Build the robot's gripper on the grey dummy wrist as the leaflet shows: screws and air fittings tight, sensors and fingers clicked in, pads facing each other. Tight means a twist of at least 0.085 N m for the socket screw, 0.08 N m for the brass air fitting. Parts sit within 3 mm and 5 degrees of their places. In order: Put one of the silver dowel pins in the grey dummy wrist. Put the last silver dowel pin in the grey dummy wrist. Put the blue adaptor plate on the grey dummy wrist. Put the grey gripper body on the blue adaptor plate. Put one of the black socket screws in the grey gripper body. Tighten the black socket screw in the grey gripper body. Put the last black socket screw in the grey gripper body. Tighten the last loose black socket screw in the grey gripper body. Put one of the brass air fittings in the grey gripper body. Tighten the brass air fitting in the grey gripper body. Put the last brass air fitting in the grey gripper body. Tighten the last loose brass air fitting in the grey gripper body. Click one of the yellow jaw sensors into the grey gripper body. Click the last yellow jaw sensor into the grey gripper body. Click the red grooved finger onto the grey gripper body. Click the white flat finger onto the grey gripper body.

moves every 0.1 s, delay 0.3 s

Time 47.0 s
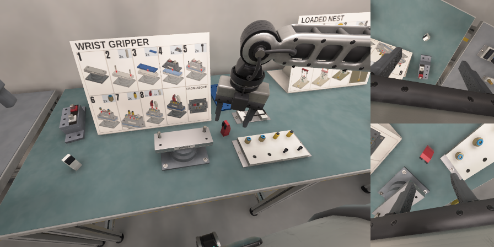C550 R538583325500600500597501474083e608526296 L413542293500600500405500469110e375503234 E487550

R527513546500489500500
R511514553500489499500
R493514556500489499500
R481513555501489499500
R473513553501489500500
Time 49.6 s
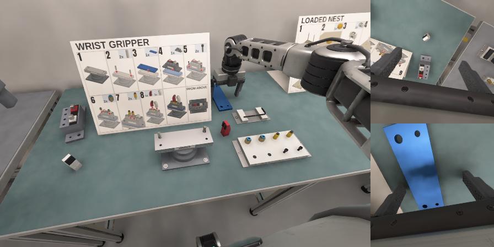C550 R541610382500600500598500521110e570539318 L413542293500600500405500469110e375503234 E487550

R500500500500501500460
R500500500500501500460
R500500500500500500460
R502500500500500499460
R501500501500500500460
R501500501500500500490
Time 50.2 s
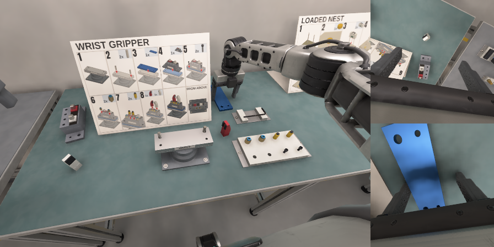C550 R541610382500600500598500521062e570539318 L413542293500600500405500469110e375503234 E487550

R500498500500500500490
R500490500500500500490
R500478499500501500500
R502463493501504500500
R504454484500509500500e529473492
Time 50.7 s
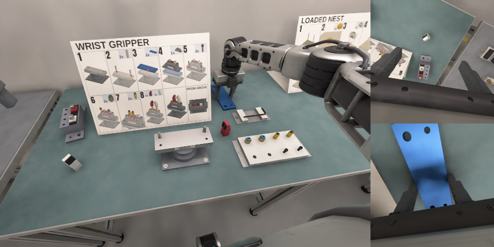C550 R541610382500600500598500521058e571539318 L413542293500600500405500469110e375503233 E487550

R509461470500515500500 Le499503501
R512474457500520500500
R513482447499524500500
R511481442499526501500
R507480438499527501500
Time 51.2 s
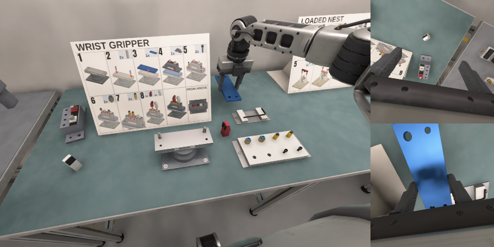C550 R544592372501600501600499504058e588529312 L413542293500600500405500469110e375504234 E487550

R501480438500528500500e532491472
R489480441499528500500e518490482
R475479445499528500500
R461480456499527500500
R448481469500527500500
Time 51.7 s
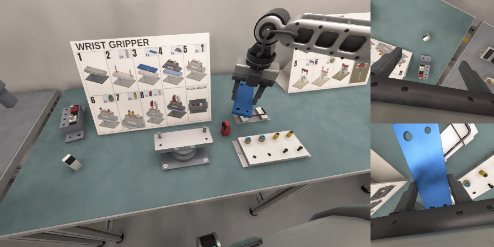C550 R547582341500600501590500457058e606524298 L413542293500600500405500469110e375504234 E487550

R440485482499528500500
R436488492499528501500
R435491500500527501500e444488530
R435494505501527501500e439489525
R443504507501524500500e446495518
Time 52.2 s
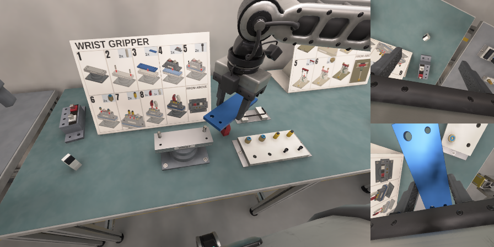C550 R519572324501600500553499415058e590518310 L413542293500600500405500469110e375504234 E487550

R456517506500520500500
R473524505500513501500
R489523503
R499517501
R501510500
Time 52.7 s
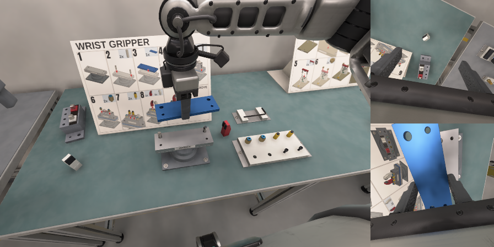C550 R494575326501600500518499402058e565518319 L413542293500600500405500469110e375504234 E487550

R500505500
hold
hold
R500499499
R501499494
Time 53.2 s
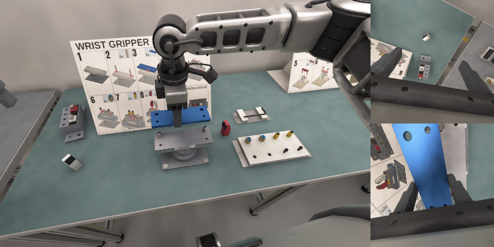C550 R492582327500600500516500401058e564521320 L413542293500600500405500469110e375504234 E487550

R503499488
R504499483
R504501479
R503502480
R503504484
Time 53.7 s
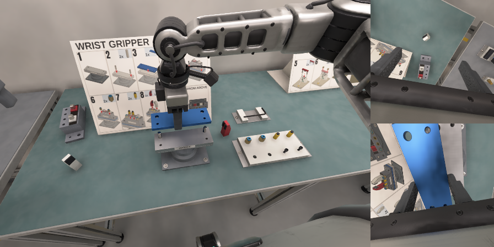C550 R493582323500600500516500401058e565521319 L413542293500600500405500469110e375504234 E487550

R502505490
R501506495
R501505498
R500505499
R500505500
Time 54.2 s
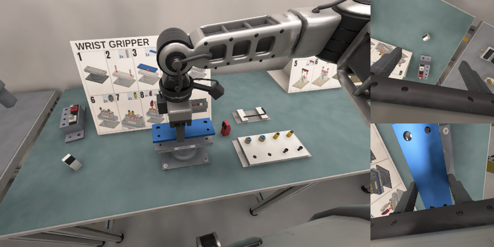C550 R495584315500600500516500401058e566522319 L413542293500600500405500469110e375504234 E487550

R500504500
hold
hold
hold
hold
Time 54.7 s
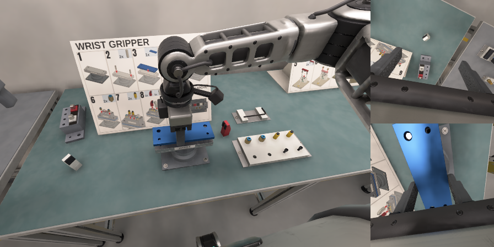C550 R495587315499600500516500401058e567523319 L413542293500600500405500469110e375504234 E487550

hold
hold
R501499500
R501498500
R500499500
R499501500
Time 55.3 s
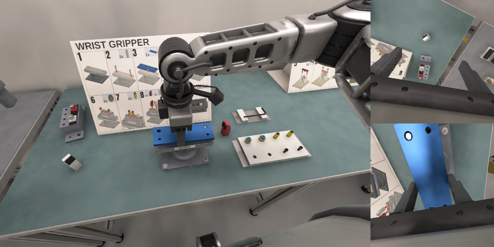C550 R495587315500600500516500401058e567523319 L413542293500600500405500469110e375504234 E487550

hold
hold
hold
R500500500501500498500
R500501500501500496500
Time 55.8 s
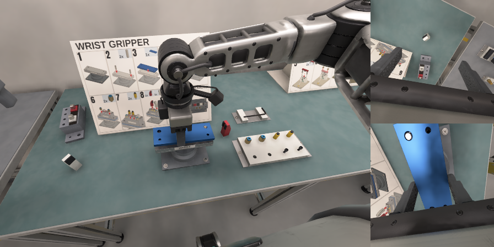C550 R495587315500600500516500401058e566523319 L413542293500600500405500469110e375504234 E487550

R500502500501500495500
R500503500501500495500
R500504500501500496500
R499504500
R500504500500500499500
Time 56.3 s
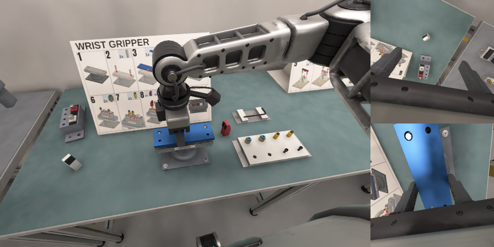C550 R495589315507600501516500401058e563523320 L413542293500600500405500469110e375504234 E487550

R500504500
R500503500
R500502500
hold
hold
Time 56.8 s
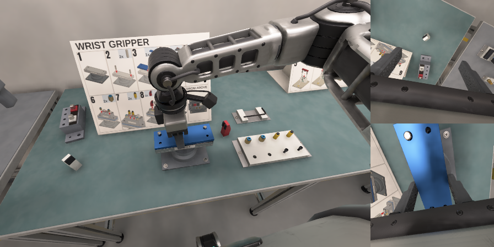C550 R495591315508600502516500401058e561524320 L413542293500600500405500469110e375504234 E487550

hold
R500501500498500499500
R500500500495500499500
R500500500
R500501500499500499517
hold
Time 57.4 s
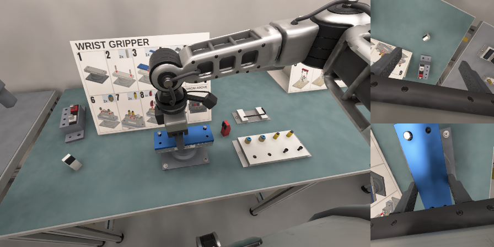C550 R495591315508600499516498401058e561525320 L413542293500600500405500469110e375504234 E487550

hold
hold
R500498500 L499501501500502500478
R501491500 L495505505500511500500
R504483500 L489510511500522500500
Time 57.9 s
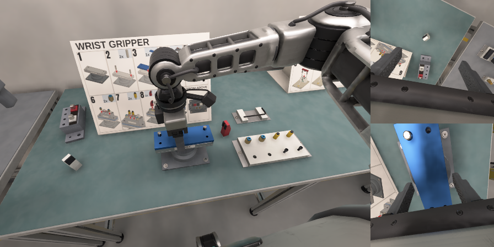C550 R495592315509600497516495401075e561525320 L413542293500600500405500469110e375504234 E487550

R520480500500499501500e522485495 L482517518500536500500
R537481499500498502460e541487491 L477523524500548500500e499508508
R550487498500497502460 L477525527501553500500e500506511
R556494497500497501470 L479526529501554500500
R558500497500497501500 L481528530500555501500
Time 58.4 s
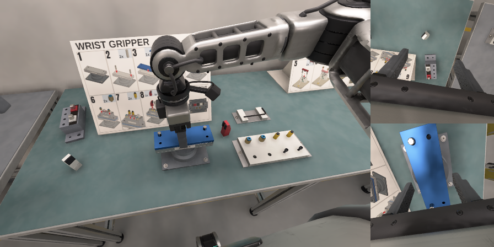C550 R501584315508600497517496402072e571519318 L407547299500600499400500509088e375507237 E487550

R558503498501498501500 L483528532501555501500
R559506498501498501500 L488528533501555500500
R558508497500497501500 L491528533501555500500e509507527
R558509497500497501500 L494529534501555500500e512506530
R558511498500497501500 L496529535501554500500
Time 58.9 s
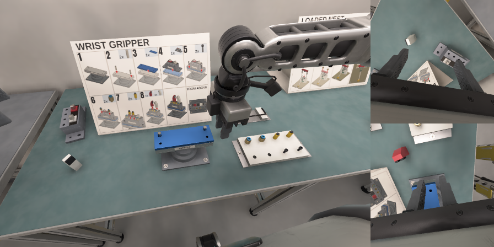C550 R534583313504600499522498402027e602523302 L396564317500600500464500593088e376513247 E487550

R557513498500497501500 L499529535501554501500
R555514497500498501500 L502529535501554501500
R550515497501498501500 L505529532500553500500
R542516498501498501500 L505528528500549500500
R529513499 L504523521501536500500
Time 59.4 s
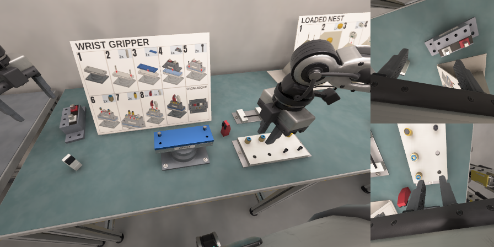C550 R561589312502600500527499404027e623528272 L394578333500600500551500586088e384518264 E487550

R517510500500499500500 L503516513501522500500
R508507500 L501510506501511500500
R503505500 L500506503
hold
R500501500
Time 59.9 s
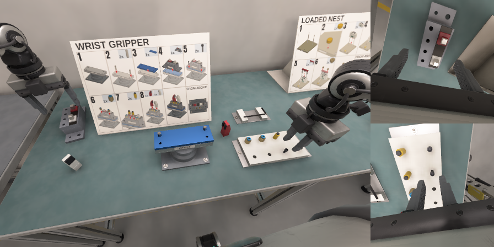C550 R578596311500600500530500404027e626529259 L396590344500600500594500535088e391525273 E487550

hold
hold
L500512500
L500524500
L500530500499499501500
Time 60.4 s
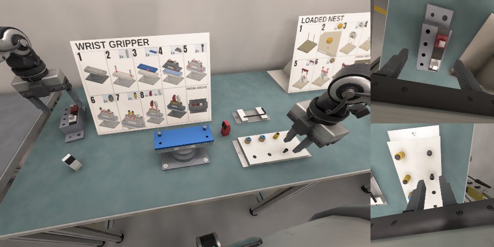C550 R578597311500600500530500404027e626529259 L396591345500600501594499535088e391525273 E487550

L499528500
L500521500
L500512500
L500505500
hold
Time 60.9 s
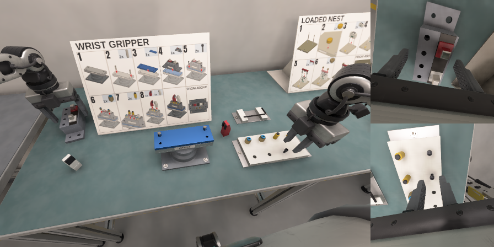C550 R578597311500600500530500404027e626529259 L396604344500600499593501536088e393532275 E487550

L500501500
hold
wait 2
L500500500500500500460
L500500500500500500460
L500500500500500500460
